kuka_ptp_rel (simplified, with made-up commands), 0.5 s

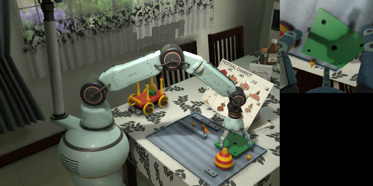R joints 58 59 68 7 50 -44, 310 -540 56, -1 1 -100, 95 -32 -1, 142, tips 0 -66 147, 76 44 144, -76 44 144. Torso joints 286. Base. Camera -853 -871 961, 71 53 -47, 57 -82 -6

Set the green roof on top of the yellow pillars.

PTP_REL {A1 -0.20, A2 2.73, A3 -1.04, A4 0.18, A5 -1.69, A6 -0.08}
